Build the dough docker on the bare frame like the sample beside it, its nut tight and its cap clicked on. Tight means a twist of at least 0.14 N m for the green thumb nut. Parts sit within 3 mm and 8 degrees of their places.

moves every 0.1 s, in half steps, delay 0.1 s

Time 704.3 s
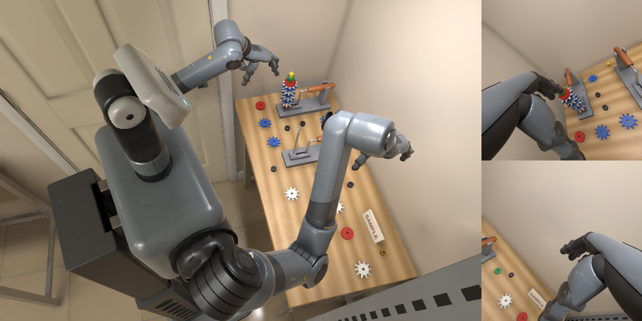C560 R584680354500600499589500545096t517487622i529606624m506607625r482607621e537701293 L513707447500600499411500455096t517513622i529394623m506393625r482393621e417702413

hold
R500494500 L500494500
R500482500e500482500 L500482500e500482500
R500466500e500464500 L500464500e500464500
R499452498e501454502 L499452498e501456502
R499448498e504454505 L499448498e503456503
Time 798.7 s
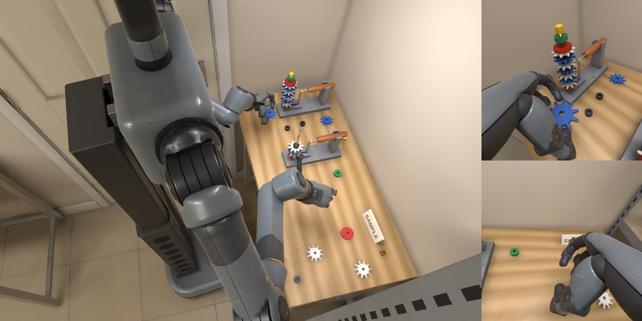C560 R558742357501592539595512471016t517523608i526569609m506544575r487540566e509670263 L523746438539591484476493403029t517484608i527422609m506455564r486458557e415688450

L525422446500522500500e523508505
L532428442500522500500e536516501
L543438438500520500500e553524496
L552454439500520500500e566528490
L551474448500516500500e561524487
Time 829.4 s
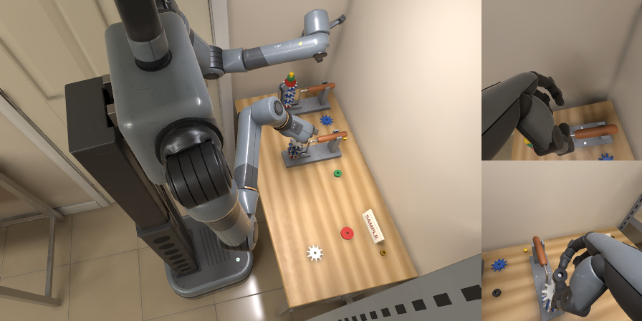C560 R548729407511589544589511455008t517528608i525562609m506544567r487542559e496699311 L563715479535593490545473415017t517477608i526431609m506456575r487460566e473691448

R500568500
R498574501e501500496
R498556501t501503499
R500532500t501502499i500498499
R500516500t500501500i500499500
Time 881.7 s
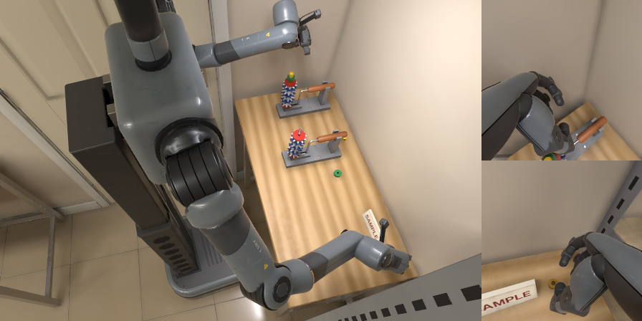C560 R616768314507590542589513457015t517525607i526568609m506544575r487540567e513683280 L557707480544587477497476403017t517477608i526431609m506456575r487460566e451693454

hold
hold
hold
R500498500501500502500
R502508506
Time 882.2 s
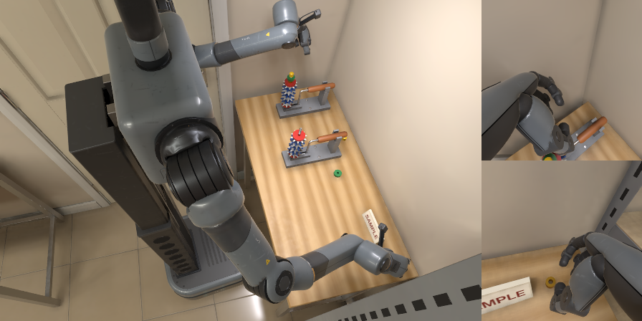C560 R617772313507591542589513457015t517525607i526568609m506544575r487540567e514684282 L557707480544587477497476403017t517477608i526431609m506456575r487460566e451693454

R505530515
R505546522
R503540516
R499530504
R499518498
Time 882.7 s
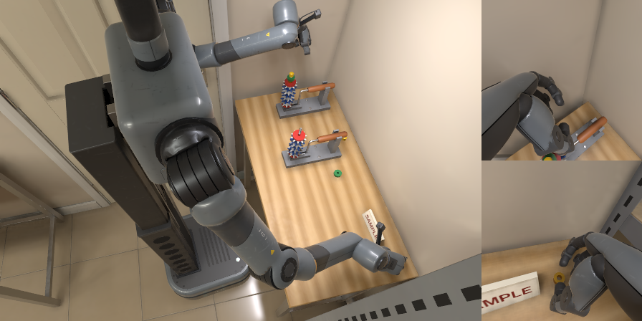C560 R617779317506590542589514457015t517525607i526568609m506544575r487540567e517687290 L557707481544587477497476403017t517477608i526431609m506456575r487460566e451693454

R499510498t500504500i500496500
R500504500t500505500i500495500
hold
Ri500496500
Ri500496500
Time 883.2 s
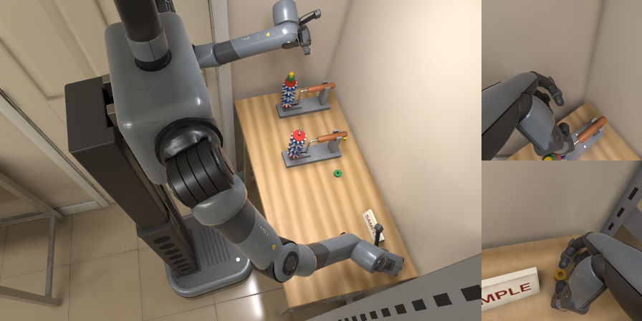C560 R617782317507590542589513457009t517529607i526564608m506544575r487540567e518687293 L557707480544587477497476403017t517477608i526431609m506456575r487460566e451693454

R500502500t500501500i500496500
Rt500502500i500498500
Rt500500499r500500499
R498496501t501502499i500498499m500500498r500500498
R498484501t501504498i500496498m500500497r500500497
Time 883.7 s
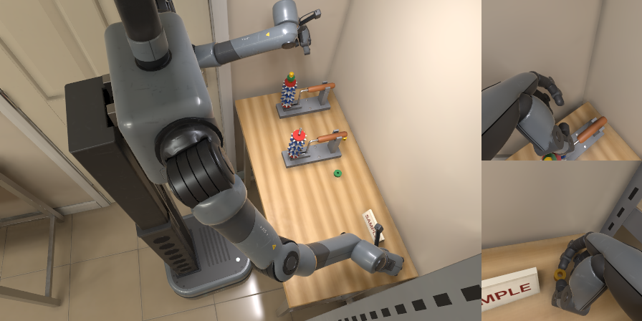C560 R618782317507590542589513457006t517530608i525561609m506544575r487540567e518687293 L557707480544587477497476403017t517477608i526431609m506456575r487460566e451693454

R499466503t501502499i500497499m500500497r500500497
R490444509t500502500m500500497r500500497e479488448
R476428518m500500497r500500497e469486436
R460422534500500500500t500503499m500500497r500500497
R447426546i500497499m500500497r500500497
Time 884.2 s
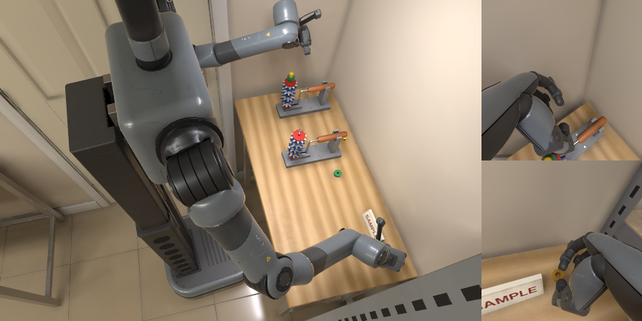C560 R615771319507591542589513457005t517531607i525560608m506544570r487540562e512685283 L557707480544587477497476403017t517477608i526431609m506456575r487460566e451693454

R438432555t501504499m500500497
R433438561500502500500t501504498i500496498m500500497r500501498
R432444563t501505498i500495498m500500497r500501498e461504483
R430450564m500501498
R428454565t501506498i499494498m500501498r500501498
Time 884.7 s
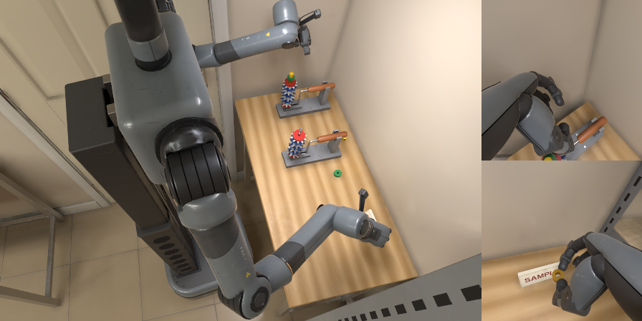C560 R599753333508591541589512456004t517531607i525559608m506544565r487541559e500686275 L557707481544587477497476403017t517477608i526431609m506456575r487460566e451693454

R429454567
R427456567r500501499e471512509
R427458569e475514514
R427460569503502501500e479516521
R430462570e481518527
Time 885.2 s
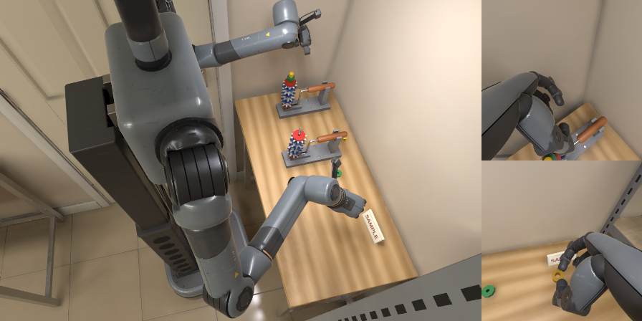C560 R579740352508591541589513456005t517531608i525559609m506545563r486542557e491689276 L557707480544587477497476403017t517477608i526431609m506456575r487460566e451693454

R430462570e484520535
R432462572500500500500e487522540
R434464575e492524547
R435466579e496524554
R438468583500502500500e501522563
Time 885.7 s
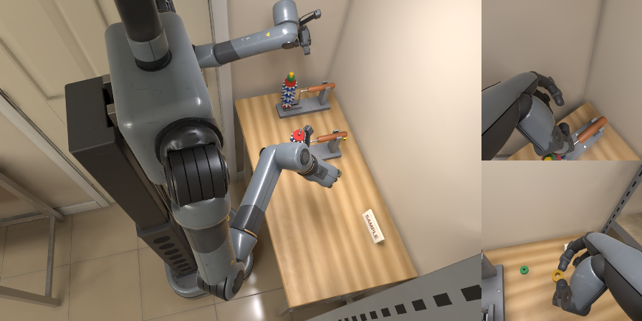C560 R560730371508590542588513455005t517531608i525559609m506545563r486542557e487695286 L557707480544587477497476403017t517477608i526431609m506456575r487460566e451693454

R446474586e504522572
R456478592e509518581
R468484590e513514580
R486494574501500502500e515508567
R497500549
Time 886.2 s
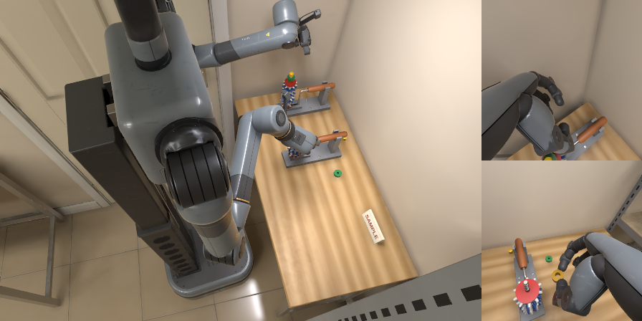C560 R547724393509591542588512454005t517531608i525559609m506545563r486542557e489700306 L557707480544587477497476403017t517477608i526431609m506456575r487460566e451693454

R501500523
Rt502504498i500497498
Rt502503499m500500502r500500501
Rr500500502
Rt501503499i500497499m500499503r500499502
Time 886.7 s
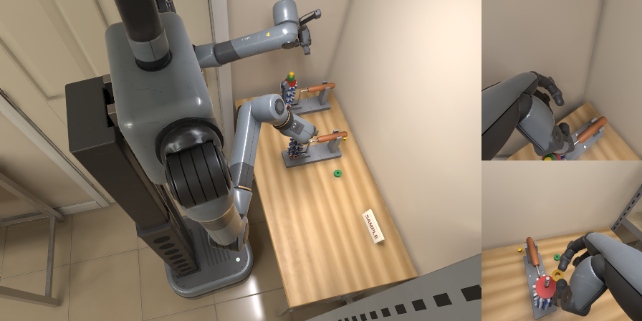C560 R547723402508591542588513454005t517531608i525559609m506545564r486542557e490700312 L557707480544587477497476403017t517477608i526431609m506456575r487460566e451693454

Rr500499502
R502504506508500499500e508498487
R504506511518500498500e507496477
R504508513524500497500e496498474
R504508511526500496500e490500476
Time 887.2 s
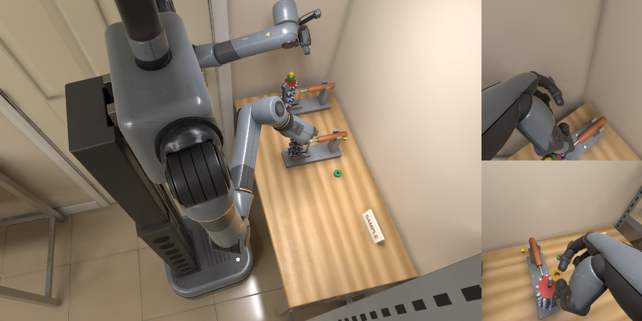C560 R547724404509588547588516454004t518530608i525559609m506544567r487541559e491700310 L557707481544587477497476403017t517477608i526431609m506456575r487460566e451693454

R501508510518500496500
R499508504
R501510502
R500510500
R500512500
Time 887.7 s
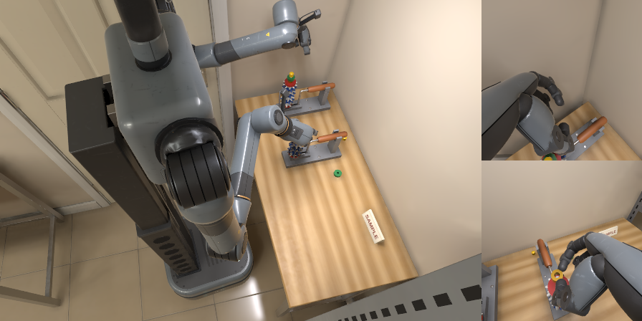C560 R548726406511581558588519457004t517530608i525559609m506544567r487541559e490700306 L557707481544587477497476403017t517477608i526431609m506456575r487460566e451693454

R500516500
R500532500
R498552501t500503499i500498499m500500501
R499544503t500501500i500499500
R501520502t500499500i500501500m500500499
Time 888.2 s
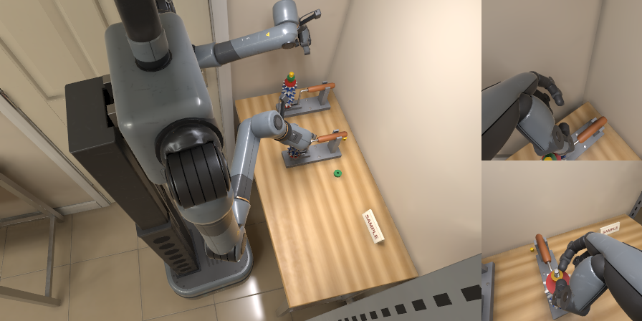C560 R548732406511581558588519457004t517530608i525559609m506544567r487541559e489700306 L557707480544587477497476403017t517477608i526431609m506456575r487460566e451693454

Rm500500499
R499500498t500498500i500502500
Rt500497500i500503500
Rt500494500i501507500m500500503r500499503
Rt500496500m500500506r500499505
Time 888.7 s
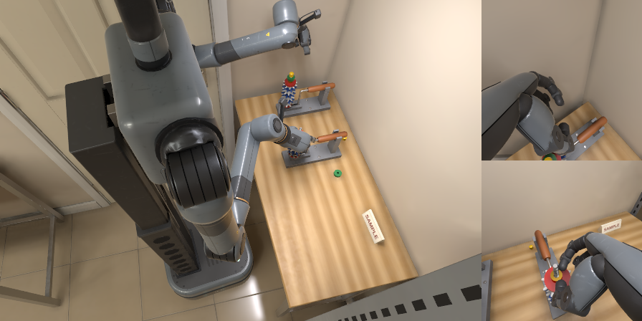C560 R548737406511581558588519457007t517529608i525561609m506544566r487541559e488700306 L557707480544587477497476403017t517477608i526431609m506456575r487460566e451693454

Rt500498500m500500506r500499505
R499498496i500502500m500500505r500500504
R495490477e499496477
R492484461m500500502e494492460
R492488469r500500501
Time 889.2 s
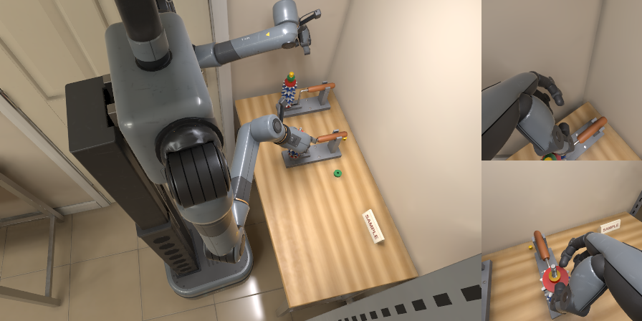C560 R547736404511581558588519456014t517525608i526567609m506544574r487540566e488700304 L557707481544587477497476403017t517477608i526431609m506456575r487460566e451693454

hold
hold
R501500502
hold
Rt500498503i500504505m500500504
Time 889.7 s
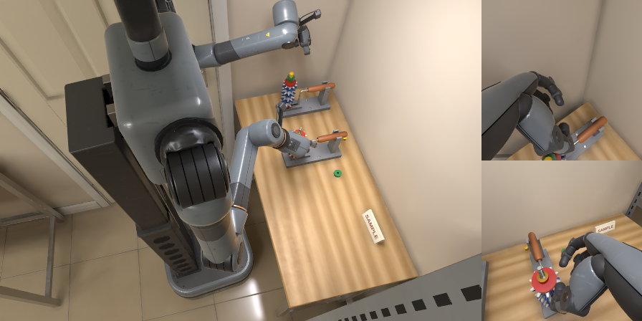C560 R546734400511581558588519457014t517525608i526567609m506544575r487540567e487699300 L557707481544587477497476403017t517477608i526431609m506456575r487460566e451693454

Rt499488512i501516514m500506522
Rt500476515i502530515m500529543
Rt500471511i503529509m500552543
Rt501474502i502521500m500555525
Rm500537506
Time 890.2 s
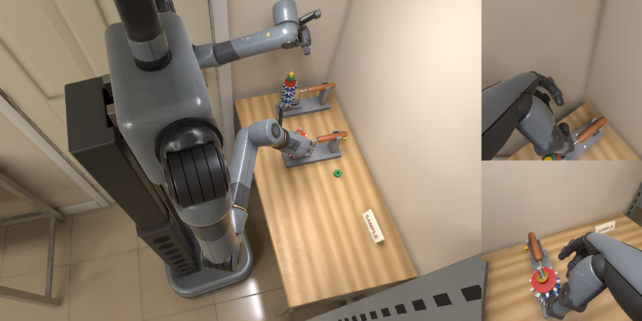C560 R546734400511581558588519457064t517502624i528597625m506569618r487540567e487699300 L557707480544587477497476403017t517477608i526431609m506456575r487460566e451693454

Rt500493498m500517500
hold
hold
hold
R512494486497496499500t500512502i499491501m500495500
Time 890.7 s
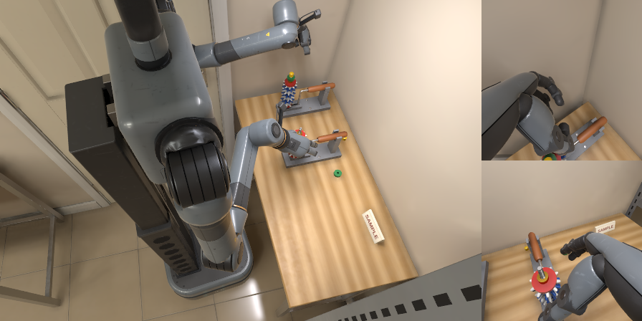C560 R546734400511581558588519457096t517487622i529606623m506607625r487540567e487699300 L557707480544587477497476403017t517477608i526431609m506456575r487460566e451693454

R524492471493490498500t500517502i499485501m500489500
R539502463487482498500t500517502i499486501m500489500
R548514460482476495500t500513500i499488500m500489500
R552522460479474494500t500512500i499488500m500488500
R554526466477474495500t500513500i499489500m500488500e554478472
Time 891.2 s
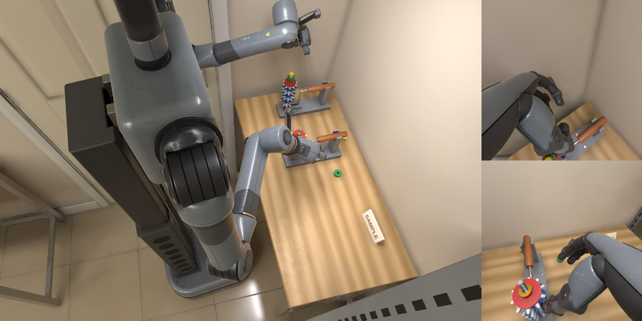C560 R554735393506586551593514466069t517506624i527589625m506595625r487540567e493697293 L557707480544587477497476403017t517477608i526431609m506456575r487460566e451693454

R557528476479474494500t500507500i499488500m500488500e559478481
R557530482479474494500i500495500m500488500
R557534486480474496500t500502500i500495500m500490500
R556536493480474496500t500502500m500494500
R559538500479474494500t500503500m500497500
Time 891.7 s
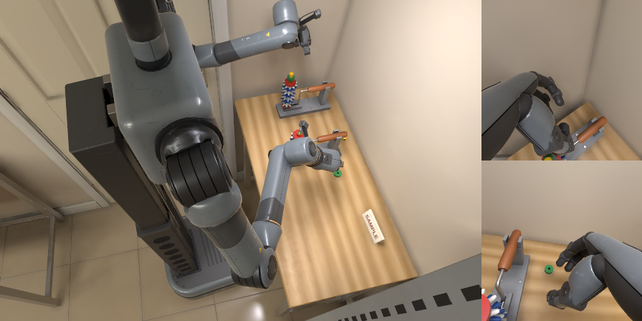C560 R569743385499594534599505489042t517517624i526575625m506576625r487540567e507691289 L557707481544587477497476403017t517477608i526431609m506456575r487460566e451693454

R557540507479472494500t500501500i500499500
R552542513479472494500t500505499i500497499m500497499r500500499
R549544516479474494500t500501500i500499500m500499500r500499500
R544548520479474494500t500501500r500500501e544486547
R534552521482474495500i500501500m500501500r500500501e537488549
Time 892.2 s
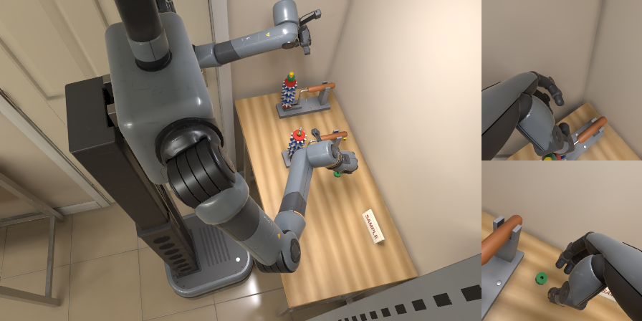C560 R583754386498599516599500512035t517521623i526572624m506572624r487540566e520687298 L557707480544587477497476403017t517477608i526431609m506456575r487460566e451693454

R522550516484480495500e521494546
R511544513488486495500
R504526507495492497500
hold
hold
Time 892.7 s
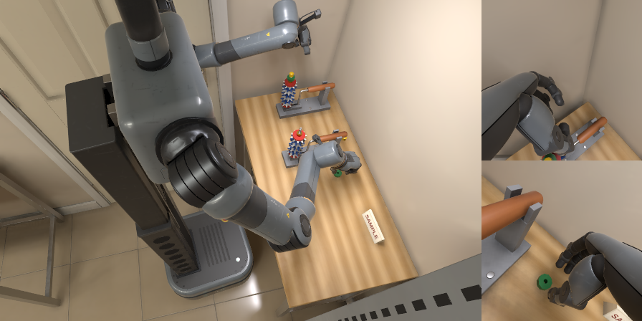C560 R590767390500600500595500531036t517520624i526572624m506573624r487540567e526686308 L557707481544587477497476403017t517477608i526431609m506456575r487460566e451693454

R499498498500500500500
hold
R501504502
R498524507
R497544511
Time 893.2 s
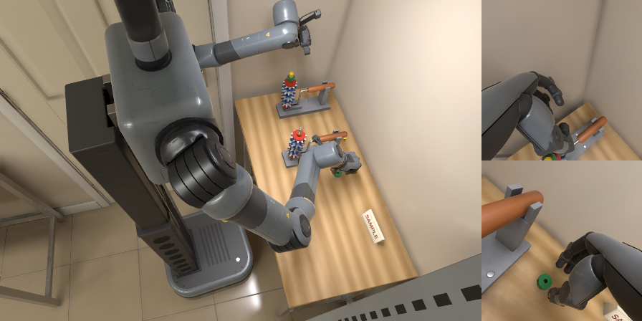C560 R590767390500600500595500531036t517520624i526572624m506573624r487540567e526686309 L557707480544587477497476403017t517477608i526431609m506456575r487460566e451693454

R499546509
R499534504
R500522500
R499512498t500503500i500498500m500498500
Rt500506500i500496500m500495500
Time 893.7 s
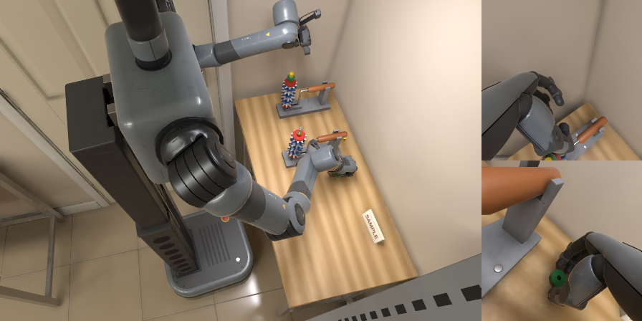C560 R590777392500600500595500531036t517520624i526572624m506573624r487540567e523688316 L557707481544587477497476403017t517477608i526431609m506456575r487460566e451693454

R498502501
Rt500505500i500496500m500495500
Rt500504500i500496500m500495500
Rt500499500i500501500m500495500
Rm500495500
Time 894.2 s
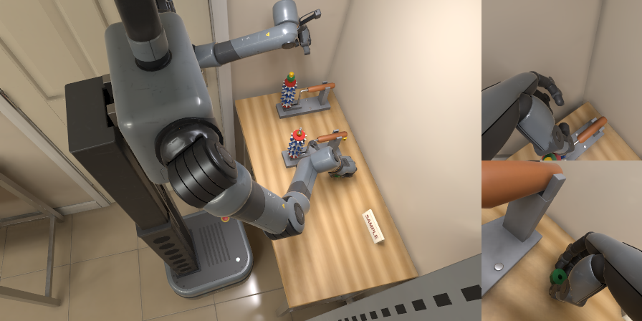C560 R589778392500600500595500531024t517526624i525568625m506566625r487540567e523688316 L557707481544587477497476403017t517477608i526431609m506456575r487460566e451693454

R502498499t500505499i500498500m500499500r500500499
R500488500t500512498i500495500m500499499r500500497
R500472500500498500500t500511498
R500452500500490500500t501507498i500497499r500500497
R499436498500480500500t501507498i500495498m500496498r500500497e529476451
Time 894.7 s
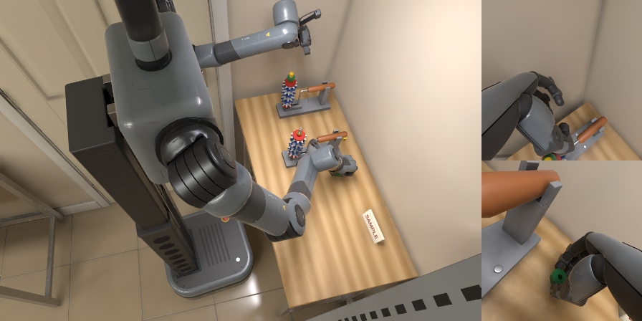C560 R589776392500600500595500531022t517528624i525568625m506565625r487540565e524688314 L557707481544587477497476403017t517477608i526431609m506456575r487460566e451693454

R498434501500470500500t501508498m500495498r500500497e534468449
R497438503500464500500t501510498i500494499m500495498r500500497e536464455
R494440506500464500500t501511497m500495498r500500497
R492440507500464500500t502513497i499494499m500494498
R490440509500464500500r500501497
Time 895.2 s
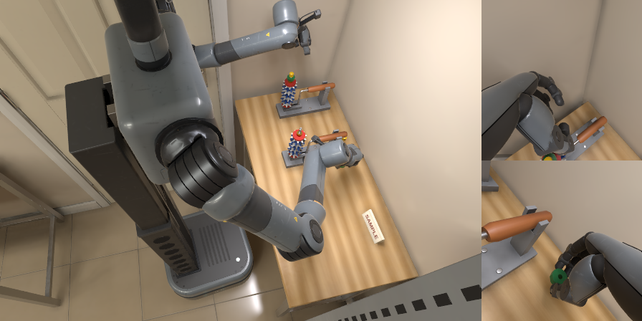C560 R589758393501600500583499556022t517528623i525568625m506565624r487540560e532680302 L557707480544587477497476403017t517477608i526431609m506456575r487460566e451693454

R489440512501464502500
R487444512501464502500t501512497i499493498
R486444515500464500500r500501499
R481446519498464501500
R478448522498464501500
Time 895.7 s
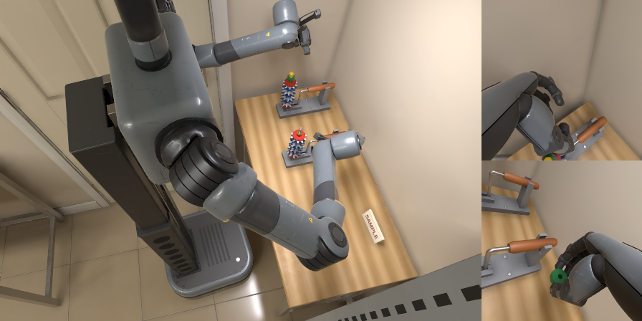C560 R586743395501600501562499578021t517528623i525568625m506565624r487541557e541667296 L557707480544587477497476403017t517477608i526431609m506456575r487460566e451693454

R474450525501464502500e535438506
R472452525501464502500e533440511
R470456526500464500500
R467460527500464500500
R460460527500462500500
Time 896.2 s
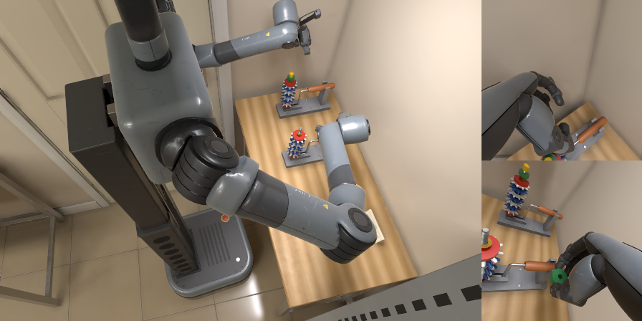C560 R578729403500600500528500596021t517528623i525567625m506565624r487542557e549652297 L557707481544587477497476403017t517477608i526431609m506456575r487460566e451693454

R457466524498462501500
R452470519500464500500
R446476515501464502500
R444484507501464502500
R444490501500466500500
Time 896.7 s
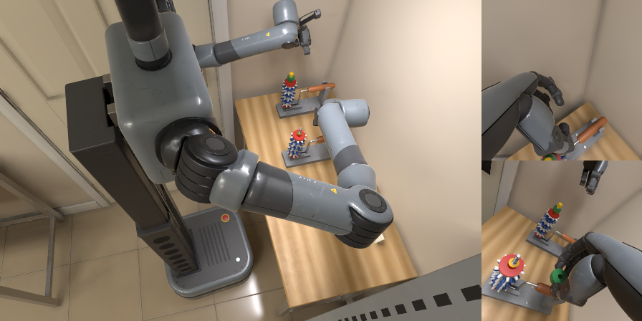C560 R566720409500600500493500600021t517528623i525567625m506565624r487542557e553643302 L557707481544587477497476403017t517477608i526431609m506456575r487460566e451693454

R448496495500472500500
R457502490498480501500
R477502493498490501500
hold
R500500500
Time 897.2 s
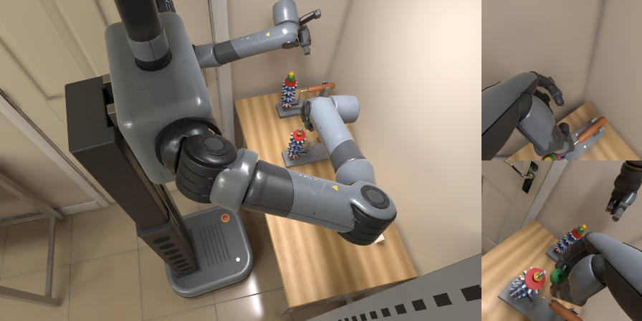C560 R554719408500600500471500596021t517528623i525567625m506565624r487542557e554641302 L557707480544587477497476403017t517477608i526431609m506456575r487460566e451693454

hold
R503500501
R514500504
R523500507
R517500507
hold
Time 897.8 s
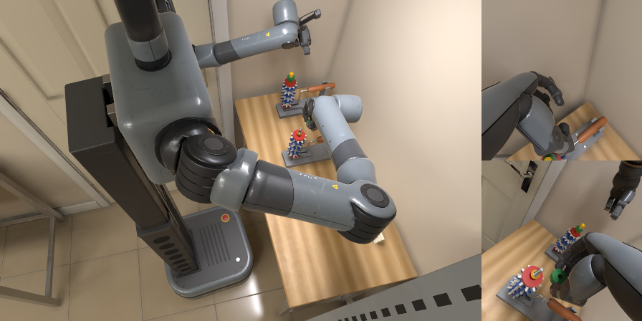C560 R556719409500600500471500596021t517528623i525567625m506565624r487542557e554641303 L557707480544587477497476403017t517477608i526431609m506456575r487460566e451693454

R502498499
hold
R495500497503500501500
R468504491505500509500
R443506486507500515500
